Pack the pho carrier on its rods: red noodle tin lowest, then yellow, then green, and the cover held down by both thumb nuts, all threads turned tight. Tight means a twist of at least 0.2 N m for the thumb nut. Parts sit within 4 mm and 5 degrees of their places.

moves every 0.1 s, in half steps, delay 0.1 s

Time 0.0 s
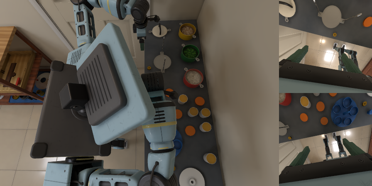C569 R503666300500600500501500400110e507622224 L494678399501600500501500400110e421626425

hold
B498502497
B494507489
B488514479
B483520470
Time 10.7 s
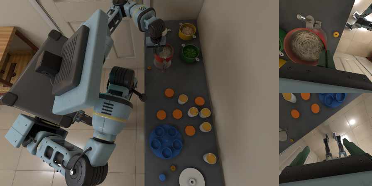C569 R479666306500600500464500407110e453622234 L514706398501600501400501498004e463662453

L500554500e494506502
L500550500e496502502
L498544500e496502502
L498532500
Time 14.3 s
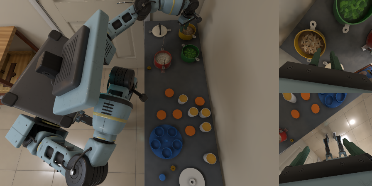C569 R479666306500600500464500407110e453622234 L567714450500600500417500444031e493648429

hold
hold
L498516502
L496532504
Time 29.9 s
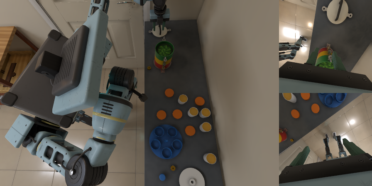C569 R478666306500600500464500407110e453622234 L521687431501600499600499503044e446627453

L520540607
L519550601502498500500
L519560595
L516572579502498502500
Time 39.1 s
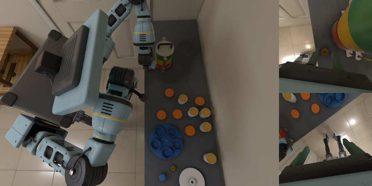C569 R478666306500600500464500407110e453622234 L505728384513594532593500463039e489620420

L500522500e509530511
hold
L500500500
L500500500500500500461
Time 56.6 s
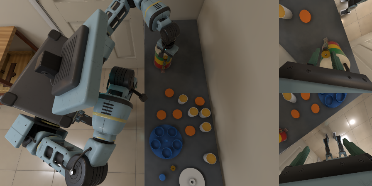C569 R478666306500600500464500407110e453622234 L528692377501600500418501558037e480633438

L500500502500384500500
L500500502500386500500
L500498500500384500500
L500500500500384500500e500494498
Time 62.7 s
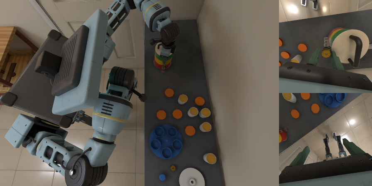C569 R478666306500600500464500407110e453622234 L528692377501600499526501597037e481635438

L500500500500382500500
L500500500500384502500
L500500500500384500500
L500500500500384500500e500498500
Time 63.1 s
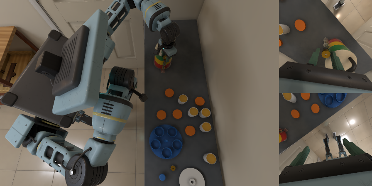C569 R478666306500600500464500407110e453622234 L528692377501600499442501582037e480634438

L500500500500384500500
L500500502500382500500
L500500500500384500500
L500500500500386500500
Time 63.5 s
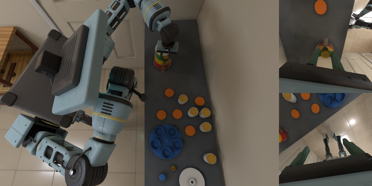C569 R478666306500600500464500407110e453622234 L528692378501600500400501506037e480632438

L500500500500384500500
L500500500498384500500e498496498
L500500500498384500500
L500500500500384500500
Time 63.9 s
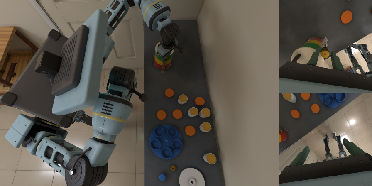C569 R478666306500600500464500407110e453622234 L528692377501600499432500426037e480630437

L500500500500384502500
L500500500500384500500e500492498
L500500500500384500500
L500500502500384500500
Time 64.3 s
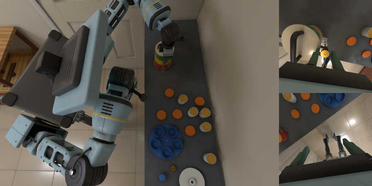C569 R478666306500600500464500407110e453622234 L528692377501600500515499401037e479628436

L500500502500386500500
L500498500500384500500
L500500500500384500500
L500500500500384500500e496488496
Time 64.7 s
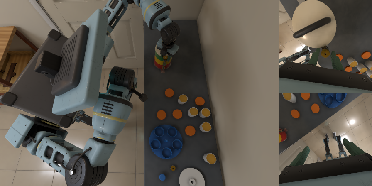C569 R478666306500600500464500407110e453622234 L528692378500600500586500449037e479624435

L498500500500392500500
L500500500500434500500
L500500500500478500500
L500500500
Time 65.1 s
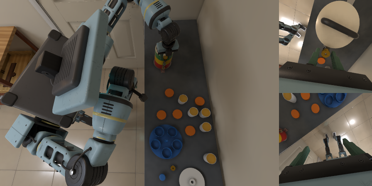C569 R478666306500600500464500407110e453622234 L528692378500600500598500519037e478621434

hold
L500500500500502498463
hold
L500500500500500500500
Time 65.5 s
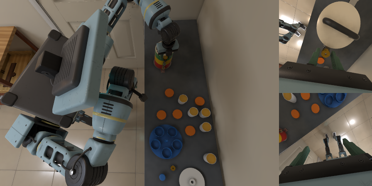C569 R478666306500600500464500407110e453622234 L528692378501600499598499521030e478621434

hold
L500500500500508500500
L500500500500546500500
L500500500500588500500
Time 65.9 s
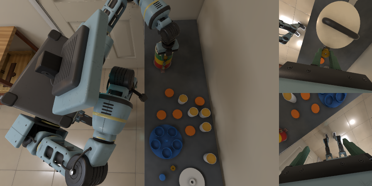C569 R478666306500600500464500407110e453622234 L528692378501600499598499518024e478622434

L500500500500606500500
L500500500500610500500
L500500500500610500500
L500500498500610500500
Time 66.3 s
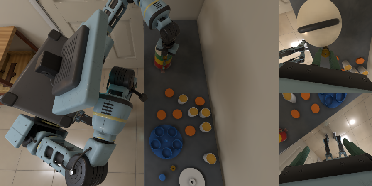C569 R478666306500600500464500407110e453622234 L528692378501600499585499447024e478625436

L500500498500610500500
L500500498500612500500
L502500498500612500500
L502500498500610500500e504516504
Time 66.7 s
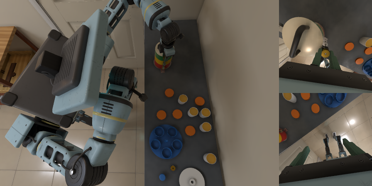C569 R478666306500600500464500407110e453622234 L528692378500600499516499401024e479628437

L502500498500610500500
L502500498500610500500
L502500498500610498500
L502500496500608498500
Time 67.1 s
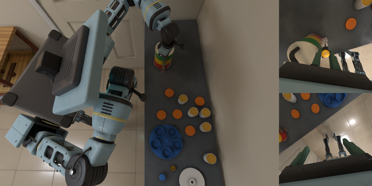C569 R478666306500600500464500407110e453622234 L528692378500600499436499423024e480631437

L500500496500612498500
L500500496500610498500
L500500496500612500500
L500500496500610500500e504512502
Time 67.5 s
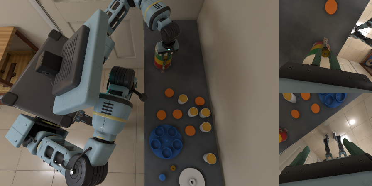C569 R479666306500600500464500407110e453622234 L528692378500600500400500496024e480632438

L500500496500610500500
L500500496500610500500
L500500496500610500500
L500500496500610500500
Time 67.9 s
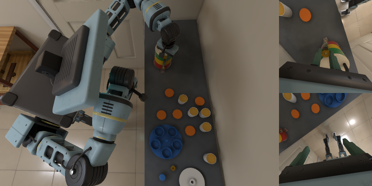C569 R478666306500600500464500407110e453622234 L528692378500600500430500572024e480634438

L500500496498610500500
L500500496500612500500
L500500496500612500500
L500500496500602500500e502514504
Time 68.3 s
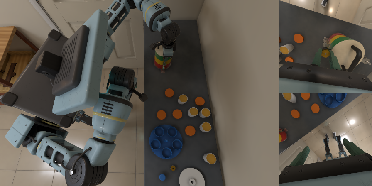C569 R478666306500600500464500407110e453622234 L529693378501600500508500600024e481635438

L500500496500564500500
hold
hold
hold
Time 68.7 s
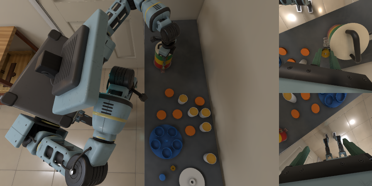C569 R478666306500600500464500407110e453622234 L528693378501600500554500584024e481637439

L500500496500500500513
hold
hold
hold
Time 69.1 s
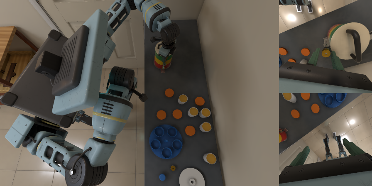C569 R478666306500600500464500407110e453622234 L529692377501600500555500584037e481637438

hold
hold
L500478500
L506456500500496500500
L528454498498482500500
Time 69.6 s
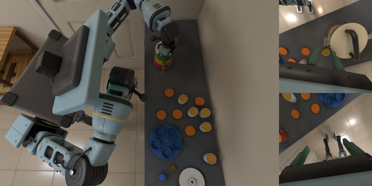C569 R479666306500600500464500407110e453622234 L529689377501600500554500584037e481636438

L554462498500464500500
L576476497500450500500
L586488496500444500500
L574496499500452500500
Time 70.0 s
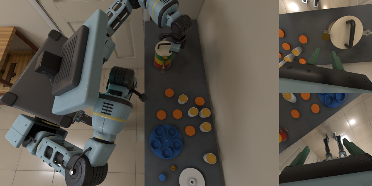C569 R478666306500600500464500407110e453622234 L542682377500600499527501596037e485630432

L552498498500466498500
L526500498500482498500
hold
hold
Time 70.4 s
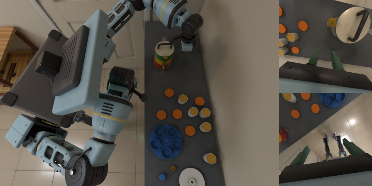C569 R478666306500600500464500407110e453622234 L551682376500600499505501600037e490627424

hold
hold
B500500495
B501499485
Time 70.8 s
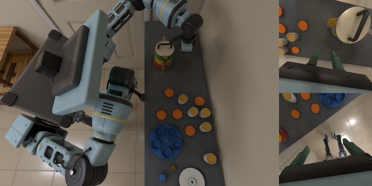C569 R478666306500600500464500407110e453622234 L551682376501600499506501600037e490627424

L500500500 B501498474
B501498464
B501498455
B501497448
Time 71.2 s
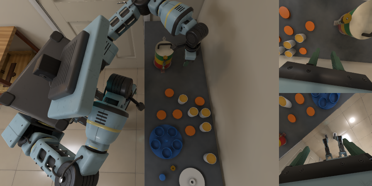C569 R477666298500600500457500410110e446622228 L554682364501600499513501599037e497627416

B502497441
B502497433
B502496428
B502496425
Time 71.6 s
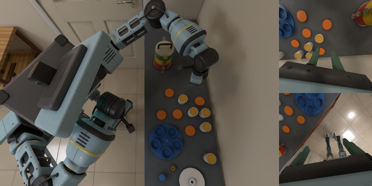C569 R470666279500600500439500421110e428622218 L559682327500600499533501594037e512627394

B502496422
B502496422
B502496424
B502496425
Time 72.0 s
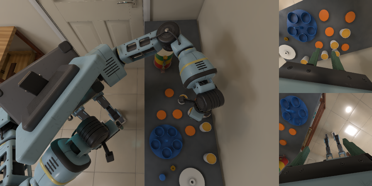C569 R456666259500600500422500438110e401622210 L555682284500600499555501584037e525627361

B501496429
B501496433
B502497440
B502497448
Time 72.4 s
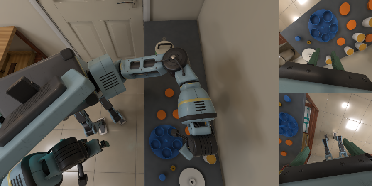C569 R441666245500600500410500456110e376622209 L542682248500600499572501570037e529627328

B501498456
B501498465
B501499475
B500499486
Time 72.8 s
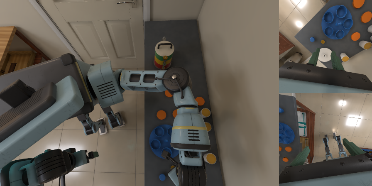C569 R430666238500600500405500467110e360622211 L531682228500600499580501560037e529627307

hold
hold
hold
hold
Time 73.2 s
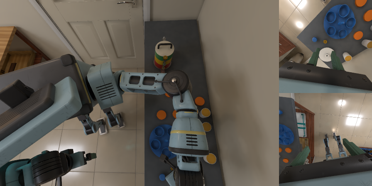C569 R429666237500600500405500469110e357622211 L530682226500600499581501559037e528627304

hold
L502520498500492500500
L506544496500480500500
L509570491500470500500
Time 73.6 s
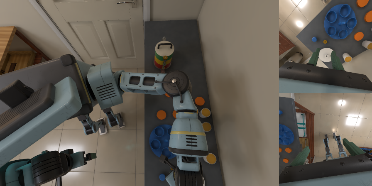C569 R429666237500600500405500469110e357622211 L530685226500600499578501563037e528627304

L511586489500464500500
L511596487500462500500
L511602489500460500500
L509596491500464500500
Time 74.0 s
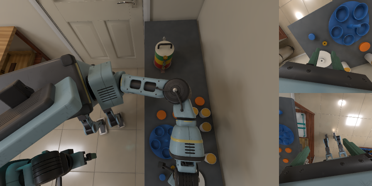C569 R429666237500600500405500469110e357622211 L532704223500600499558501582037e529632300

L507586491500470498500
L506564494500480498500
L502542498500490500500
L502520500498496500500
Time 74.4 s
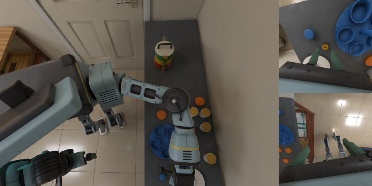C569 R429666237500600500405500469110e357622211 L534721222500600500540500591037e529638294

L500504500498498500500
L500500500
hold
L500504500
L500522500
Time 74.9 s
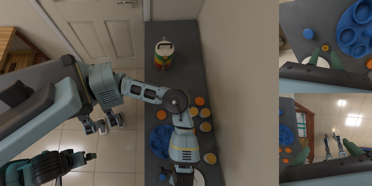C569 R429666237500600500405500469110e357622211 L534723222500600499539501592037e529640293

L502542500
L502546498
L500540498500502500500
L500524500
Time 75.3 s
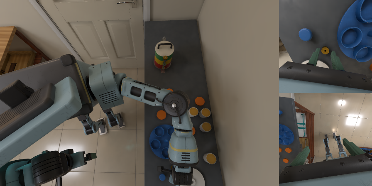C569 R429666237500600500405500469110e357622211 L534730222500600500539500592037e529643291

hold
hold
L500500500500500500463
hold
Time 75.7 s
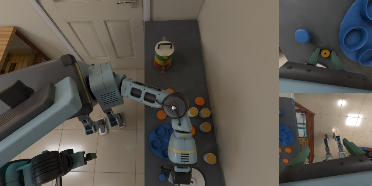C569 R429666237500600500405500469110e357622211 L534733222500600500540500592037e529644290

hold
hold
hold
hold
L500474502500486500500
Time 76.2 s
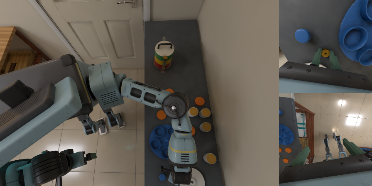C569 R429666237500600500405500469110e357622211 L534733222500600500540500592026e529644290

L502446504500470500500
L503420510500440500500
L503406516500410500500
L505402518500394500500
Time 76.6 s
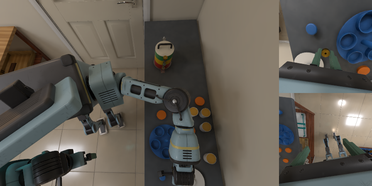C569 R429666237500600500405500469110e357622211 L535720223500600499506501600026e529639294

L505404520502390500500
L505406520502390500500
L505410520500390500500
L505410520500388500500
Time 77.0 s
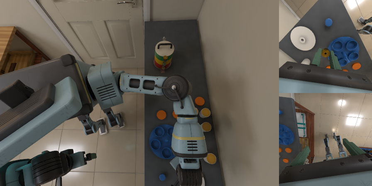C569 R429666237500600500405500469110e357622211 L536699227500600499430501572026e528629302

L505412520500390500500
L505418518500396500500
L505424516500404500500
L505442512500426500500
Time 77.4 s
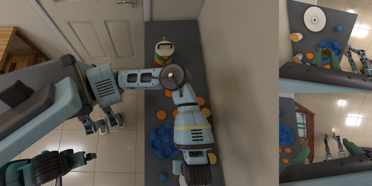C569 R429666237500600500405500469110e357622211 L537680232500600499400500498026e526620308

L505462508500450500500
L500482504500474500500
L500496500
hold
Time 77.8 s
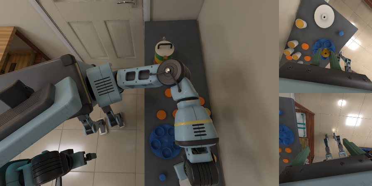C569 R429666237500600500405500469110e357622211 L537673233500600499406500466026e524616309

hold
B500500501
B500500506
B499501514
B499502525
